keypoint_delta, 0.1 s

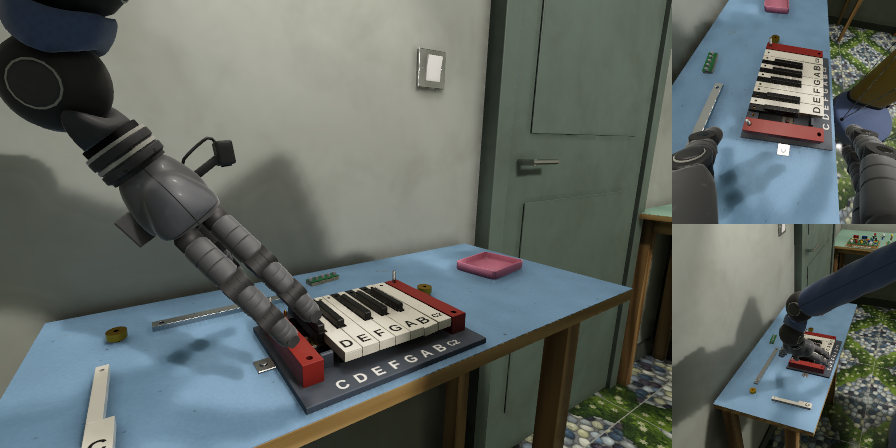R -93 153 376, 51 81 29, 55 -5 -83, 152, tips 0 -92 177, 15 91 178, -15 91 178. Base. Camera 1047, 0 20 98, 100 1 0

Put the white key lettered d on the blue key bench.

R546501524500498501498501499i500499500m500500500 B500500500
